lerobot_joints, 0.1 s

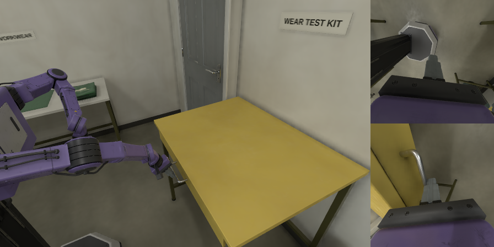R joints 82 -3 42 53 -91 -40 -2, 641 -35 760, 48 0 -88, -88 -1 -48, 0. L joints 93 63 50 140 -88 -79 12, 257 200 848, -14 0 -99, 99 0 -14, 0. Torso joints 800. Base. Camera 474 -724 1502, 31 79 -53, 91 -40 -8
{"right_j1.pos": 82.3, "right_j2.pos": -2.8, "right_j3.pos": 41.9, "right_j4.pos": 52.9, "right_j5.pos": -91.3, "right_j6.pos": -40.4, "right_j7.pos": -1.7, "right_grip.pos": 0, "left_j1.pos": 92.9, "left_j2.pos": 62.8, "left_j3.pos": 50.1, "left_j4.pos": 139.6, "left_j5.pos": -88.2, "left_j6.pos": -79.1, "left_j7.pos": 11.7, "left_grip.pos": 0, "t1.pos": 800.4, "forward.pos": 0.0, "left.pos": 0.0, "turn_left.pos": 0.0}

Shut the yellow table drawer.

{"right_j1.pos": 82.9, "right_j2.pos": -2.8, "right_j3.pos": 41.5, "right_j4.pos": 53.7, "right_j5.pos": -91.8, "right_j6.pos": -40.3, "right_j7.pos": -0.8, "right_grip.pos": 0, "left_j1.pos": 92.9, "left_j2.pos": 62.9, "left_j3.pos": 50.0, "left_j4.pos": 139.6, "left_j5.pos": -88.3, "left_j6.pos": -79.1, "left_j7.pos": 11.7, "left_grip.pos": 0, "t1.pos": 800.5, "forward.pos": 0.1, "left.pos": 0.0, "turn_left.pos": 0.0}
